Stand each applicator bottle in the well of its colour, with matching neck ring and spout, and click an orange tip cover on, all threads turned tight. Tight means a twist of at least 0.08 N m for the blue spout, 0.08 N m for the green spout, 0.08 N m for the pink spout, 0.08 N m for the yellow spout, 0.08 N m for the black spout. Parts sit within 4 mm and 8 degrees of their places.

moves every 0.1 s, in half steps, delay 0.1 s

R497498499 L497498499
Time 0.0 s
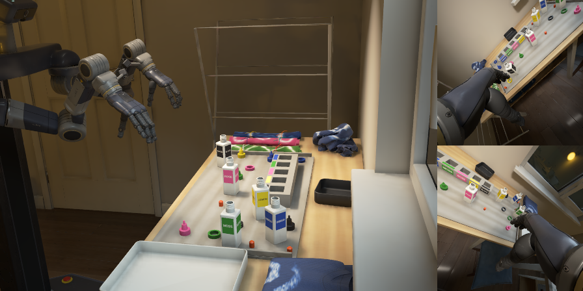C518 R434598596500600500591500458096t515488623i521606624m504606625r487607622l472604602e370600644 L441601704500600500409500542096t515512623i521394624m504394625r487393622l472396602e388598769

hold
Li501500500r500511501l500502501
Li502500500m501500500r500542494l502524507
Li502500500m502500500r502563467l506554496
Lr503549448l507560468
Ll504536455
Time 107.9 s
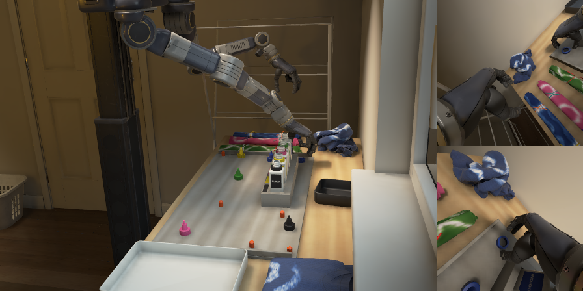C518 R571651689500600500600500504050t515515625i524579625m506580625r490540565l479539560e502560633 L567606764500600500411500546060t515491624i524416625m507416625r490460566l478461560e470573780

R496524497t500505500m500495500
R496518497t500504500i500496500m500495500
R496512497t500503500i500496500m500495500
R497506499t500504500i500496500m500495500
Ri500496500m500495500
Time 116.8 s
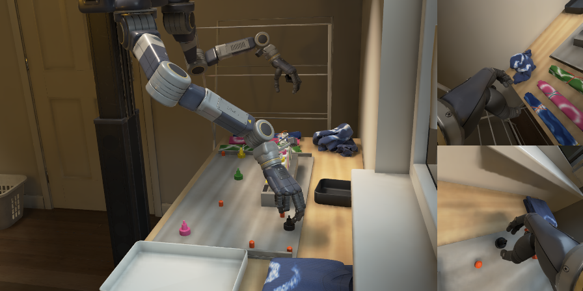C518 R542648556500600501553501415047t514516625i524577626m507578625r490540566l478539559e464553558 L567606764500600500411500546060t515491625i524416625m507416625r490460566l478461560e471573780

hold
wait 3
R501498502
hold
hold
hold
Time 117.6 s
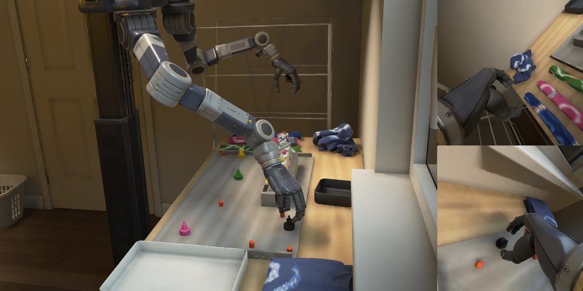C518 R542648557500600501553501415047t514516625i524577626m507578625r490540566l478539559e465553558 L567606764500600500411500546060t515491624i524416625m507416625r490460566l478461560e471573780

R497516499499500498500t501506500i500495500m500495500
R498534501
R496536502t500506500i500494500m500495500
R497528499t500505500i500494500m500495500
R498518501t500504500i500494500m500495500
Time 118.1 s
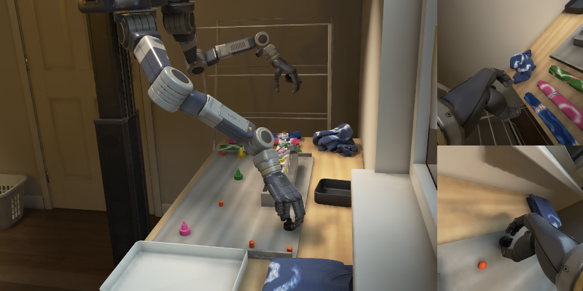C518 R542654557500600500553500415035t515522625i524571626m507572625r490540566l478539559e465557560 L567606764500600500411500546060t515491624i524416625m507416625r490460566l478461560e471573780

R498510501499498498500t500504500i500494500m500495500
Rt500505500i500494500m500495500
Rt500502500i500494500m500495500
Rt500503499i499498499m500499499
Rt500509497i499496498m500497498r500500499l501500499
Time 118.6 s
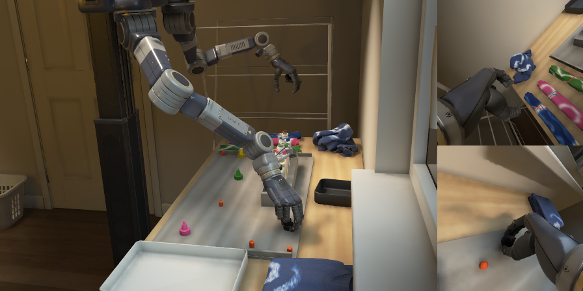C518 R542656557501600500554499416025t515525625i524564626m507566626r490540566l478539559e465559561 L567606764500600500411500546060t515491624i524416625m507416625r490460566l478461560e471573780

Rt501515496i499495498m499495498r500500497l501500497
R498496501t501516496i499493498m499494498e509492500
R499478503r500500497l501500497
R499454507500496500500t502514497r500500497
R496428522500482500500m500493498l500500498
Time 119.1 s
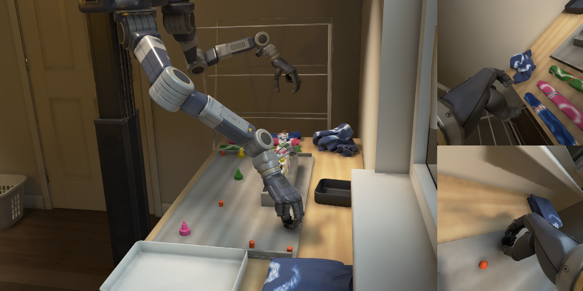C518 R542653557501600500554499416023t515527624i524564625m506566625r490540562l479539556e466557561 L567606764500600500411500546060t515491624i524416625m507416625r490460566l478461560e471573780

R493410544500468500500r500500497l500500498e480436465
R491406561500456500500e484428468
R492412572501450502500t501514496r500501497l500501498e486428473
R491422579501444502500e493432481
R493430582500442500500e501432488
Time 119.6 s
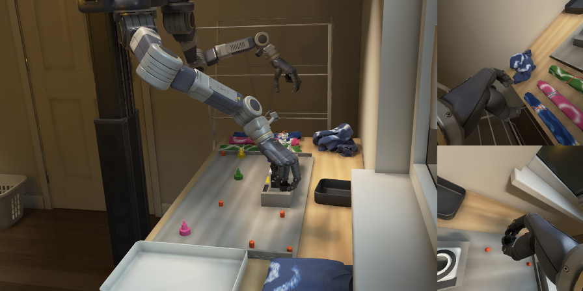C518 R541630572500600500581499442023t515527624i524564625m506566625r490541558l479540553e461541552 L567606764500600500411500546060t515491624i524416625m507416625r490460566l478461560e470573780

R493440587500438500500r499501499l500501499e505432493
R491448588502436499500e513434500
R490466586502438499500
R491484579501444502500r500501499l500501499
R494508555501462502500
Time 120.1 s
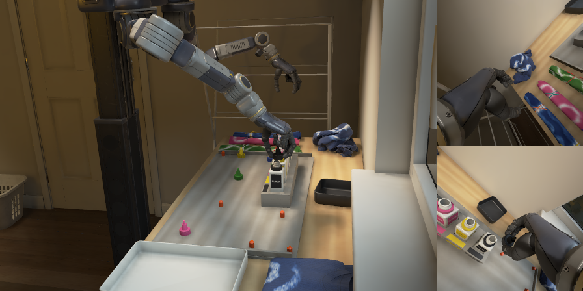C518 R538617596501600500600499496023t515527624i524564625m506566625r490542557l478541551e463523551 L567606764500600500411500546060t515491625i524416625m507416625r490460566l478461560e470573780

R496526527502480499500
R497522508502492499500
R497506499
hold
hold
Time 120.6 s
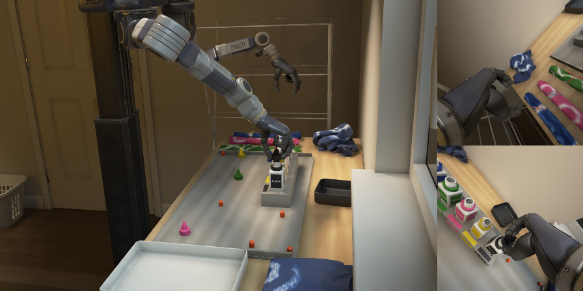C518 R538620601500600500599500511023t515527624i524564625m506566625r490542556l478542551e466524553 L567606764500600500411500546060t515491624i524416625m507416625r490460566l478461560e470573780

hold
hold
Re495512498
Re478536493
Re463556490
Re459568494
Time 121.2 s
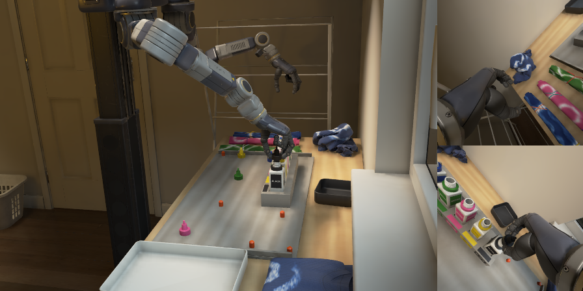C518 R538620601500600500599500510023t515527624i524564625m506566625r490542556l478542551e464527552 L567606764500600500411500546060t515491624i524416625m507416625r490460566l478461560e470573780

Re457574499
Re458576506
Rt500513497i499492498r500501500e460580514
Re459582521
Re463584528
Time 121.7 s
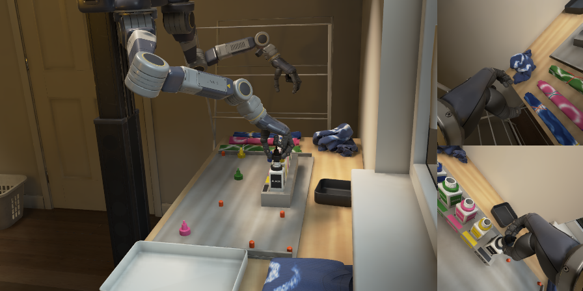C518 R538620601500600500599500510023t515527624i524564625m506566625r490542556l478542551e451547552 L567606764500600500411500546060t515491624i524416625m507416625r490460566l478461560e471573780

Re465582536
Re468582543
Re473578552
Re478576558
Re487552545
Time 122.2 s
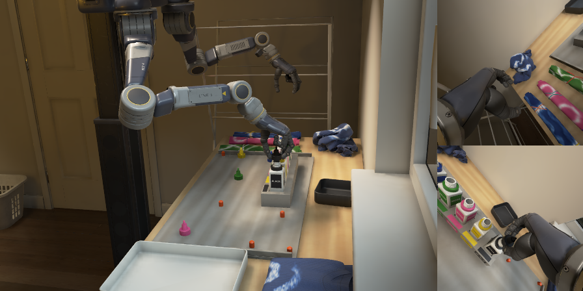C518 R538620601500600501599500511023t514527624i524564625m506566625r490543556l478542551e442570563 L567606764500600500411500546060t515491624i524416625m507416625r490460566l478461560e471573780

hold
L497498499
R497500499
Rt502514496i498493498
Rt502517495i498492497m500493497
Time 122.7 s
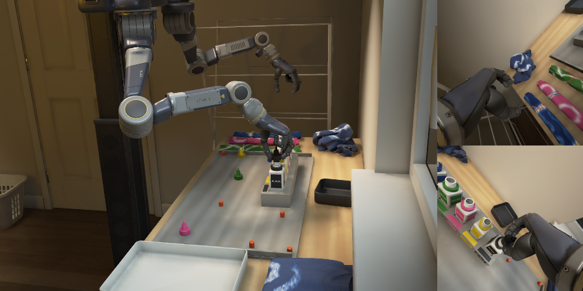C518 R538620601500600500599500511023t514527624i524564625m506566625r490543556l478542551e440577568 L567606764500600500411500546060t515491624i524416625m507416625r490460566l478461560e471573780

R498502501t503526491i498487496m500488495l501499501
R499508503t504529490i498485495m500487494
R499510503498502501500t504529489i498484495m500486494
R498512501
R499512498500500500500i497485495l500501499
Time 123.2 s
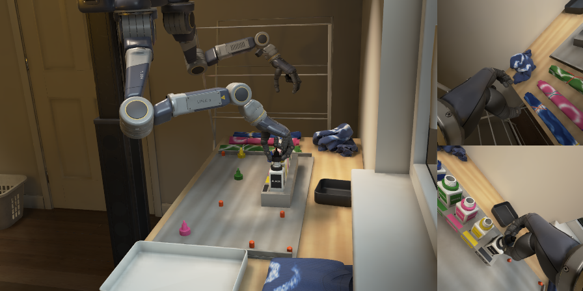C518 R538622602500600500600500510022t515528624i525563625m507566625r490543556l478541551e440577569 L567606764500600500411500546060t515491625i524416625m507416625r490460566l478461560e470573780

R499510498
hold
R497500499500502500500
R497500499500504500500
hold
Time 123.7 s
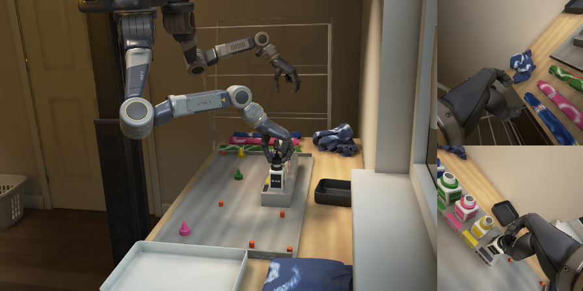C518 R538624602500600500600500509022t515528624i524563625m507566625r490543556l478542551e440578570 L567606764500600500411500546060t515491625i524416625m507416625r490460566l478461560e471573780

R498500501500502500500
R497500499500506500500
R497502499500516500500
R497502499500532500500
R500500500500560500500
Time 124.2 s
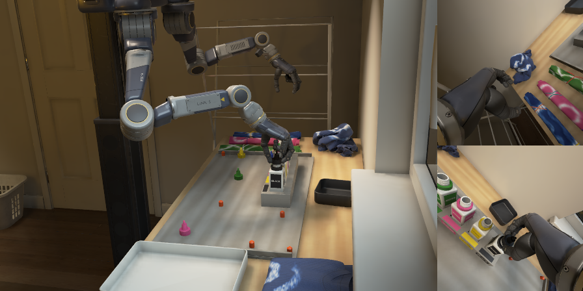C518 R538624602500600500600500502022t515528624i524563625m507566625r490543556l478542551e439580572 L567606764500600500411500546060t515491624i524416625m507416625r490460566l478461560e471573780

R502502499500588500500e528552576
R500502500498602501500
R499502498498606501500e569522557
R498502496498606501500
R498502496497600499500t505529489i497484494
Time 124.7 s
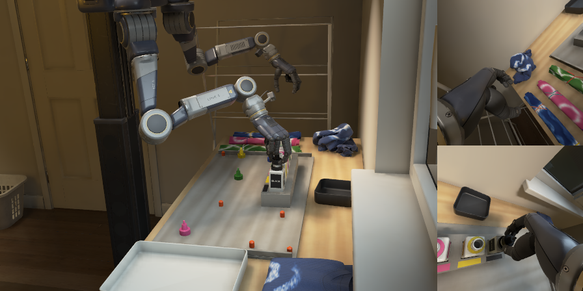C518 R539624602500600500565500424022t515528624i524563625m507566625r490543556l478542551e449590588 L567606764500600500411500546060t515491624i524416625m507416625r490460566l478461560e471573780

R497502499497564499500
R497500499500524500500
hold
hold
R495502498t504524492i497487496m499489496e504498494
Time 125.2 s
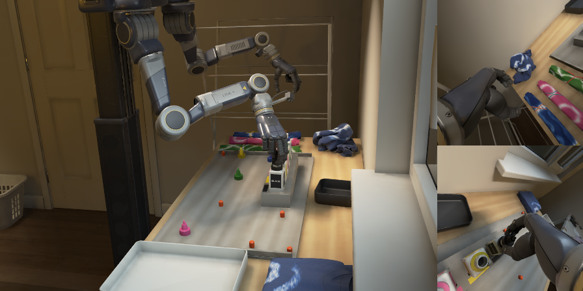C518 R539624601500600500531500405022t515528624i524563625m507565625r490543556l478542551e461589594 L567606764500600500411500546060t515491624i524416625m507416625r490460566l478461560e470573780

R493502499t501509498i499495499m500496499
Rt500499500i500501500m500501500
R496500497500492500500t500498500i500502500m500502500
R496502497500456500500t500498500i500503500m500503500
R496502497500418500500t500497500i500504500m500504500e426510477
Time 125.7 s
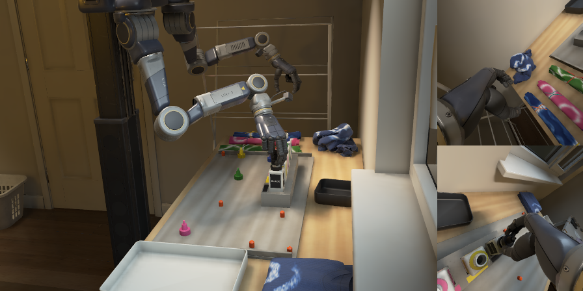C518 R538624601500600499538499408027t516525624i524566626m506567625r490543556l478542551e460590593 L567606764500600500411500546060t515491624i524416625m507416625r490460566l478461560e471573780

R496498497500402500500t499495500i500507500m500506500r500500503l500499501
R497496499502398499500m500503500r500500504l501498505e425488460
R499498498502398499500t500498500r500496505l500498504
R499500498500398500500r500498505l500498505e464448417
R499500498500402500500r500500503l500500503
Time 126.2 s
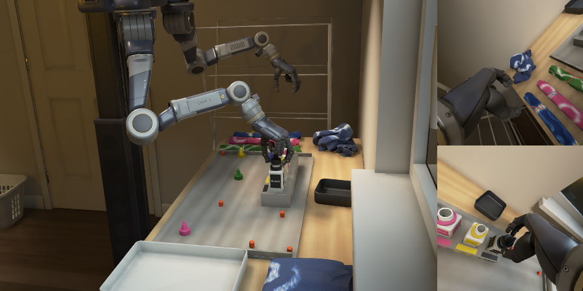C518 R538624601500600500594500466038t515520624i524573626m507573625r490542560l478540554e441588583 L567606764500600500411500546060t515491624i524416625m507416625r490460566l478461560e470573780

R498500496502406499500r500501503l500500503
R498498496503410501500t500501500r500500502l501500502
R498496496502412499500
R501496497502412499500m500501500r500499501l501500501
R502496499502410499500r500499501
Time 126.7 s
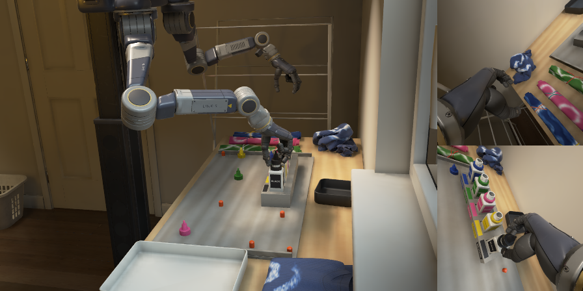C518 R538625601500600499581501558037t515521624i524573626m507572625r490541565l479539559e443569562 L567606764500600500411500546060t515491624i524416625m507416625r490460566l478461560e471573780

R501496502502406499500
R501498502500402500500
R501498502500398500500
R499496503502396499500e607466529
R498498501502398499500
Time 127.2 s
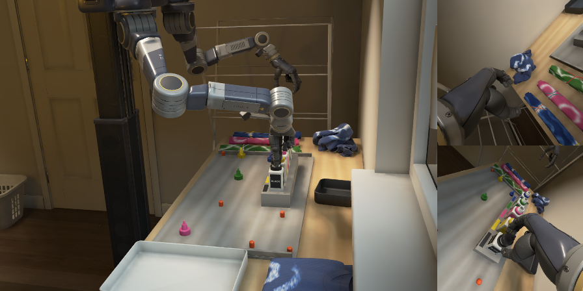C518 R538625601500600500503500600037t515521624i524573626m507573625r490540566l479540559e464562563 L567606764500600500411500546060t515491624i524416625m507416625r490460566l478461560e470573780

R498498501500398500500
R496498502500398500500e594462560
R496498500499398498500
R497498499499418498500
R497500499500458500500
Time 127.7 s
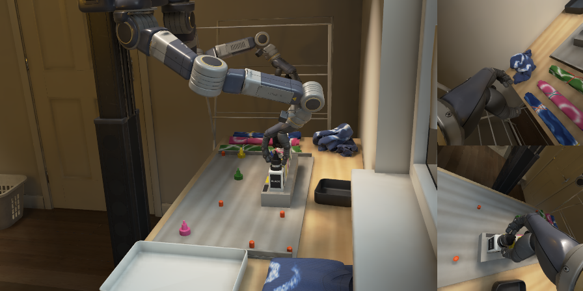C518 R538624602500600501420500560037t515521624i524573626m507573625r490540566l479540559e489552576 L567606764500600500411500546060t515491625i524416625m507416625r490460566l478461560e470573780

hold
hold
hold
hold
hold
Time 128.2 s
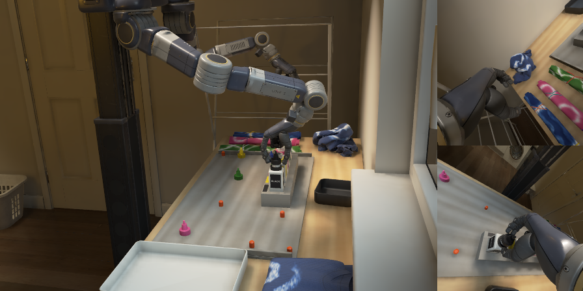C518 R538624601500600501414500551037t515521624i524573626m507573625r490540566l479540559e493551579 L567606764500600500411500546060t515491624i524416625m507416625r490460566l478461560e470573780

R495500498
R495500498
hold
hold
R498498501498500501500t500505500i499494500m500495500
hold
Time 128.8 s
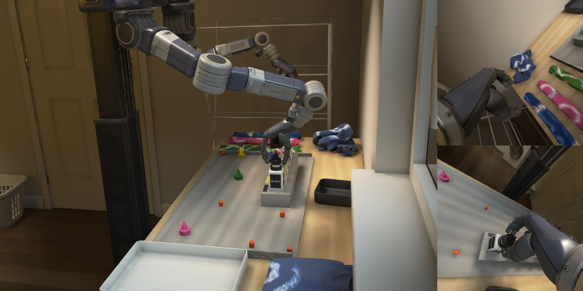C518 R538624601500600501414500551037t515521624i524573626m507573625r490540566l479540559e492551579 L567606764500600500411500546060t515491624i524416625m507416625r490460566l478461560e470573780

R499498498t500505500i500494500m500495500
Rt500504500i500494500m500495500
R497498499t500499500i500499500m500495500
R497498499500502500500t500501500i500497499m499500500
Rt501513497i499493498m500496498r500500499l500500499
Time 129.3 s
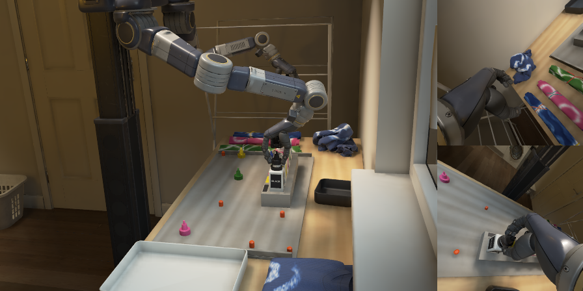C518 R538624601499600500414500551026t515525625i524566626m507567625r490540566l479540559e493551579 L567606764500600500411500546060t515491624i524416625m507416625r490460566l478461560e470573780

R497500499499504498500t502524493i499489497m500492497r500500497l500500497
R497500499499514498500t503527491i498487496m500489496
R497498499500530500500i498486495m499488495r500500497l501500498
R497500499502564499500t503526491i497485495r500500497l501501498e463512463
R496500497502594499500m499488495l501501498
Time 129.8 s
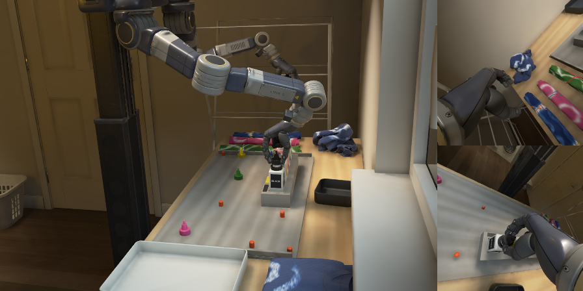C518 R539624601499600499421500562022t515528624i524565625m506565625r490540563l479540556e491552577 L567606764500600500411500546060t515491624i524416625m507416625r490460566l478461560e470573780

R496500497500608500500t504527490i497485495m500488495r500500497l500500498
R496500497500610500500t504529489i498484495m500487495l500500498e399536448
R496500497500610500500r500501497l500500498
R497500499500610500500l500501498e392532470
R497500499499606498500t505529489
